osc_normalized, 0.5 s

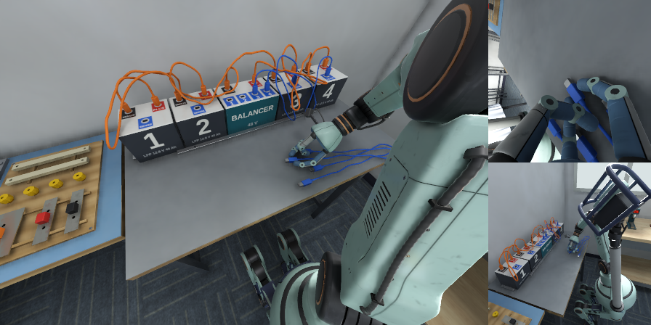R 326 -108 22, 14 72 -68, -14 -66 -74, 31, tips 0 28 102, 18 10 147, -18 10 147. Base. Camera 87 180 448, 54 -24 -81, -41 -91 0

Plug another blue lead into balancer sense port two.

[-0.014, 0.000, -0.013, 0.000, 0.000, 0.000, 0.57, 0.000, 0.000, 0.000, 0.000, 0.000, 0.000, 0.000, 0.000, 0.000, 0.000, 0.000, 0.000]
